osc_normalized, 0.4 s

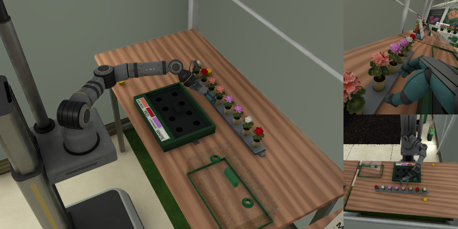R 666 -18 66, 57 -6 -82, 4 -99 10, 52, tips 13 7 104, 18 72 105, 4 72 105. Base. Camera -7 -993 1116, 31 64 -70, 90 -44 -1

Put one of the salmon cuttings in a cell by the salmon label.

[0.076, -0.009, -0.010, 0.097, -0.102, -0.174, -0.28, 0.000, 0.000, 0.000, 0.000, 0.000, 0.000, 0.000, 0.000, 0.000, 0.000, 0.000, 0.000]
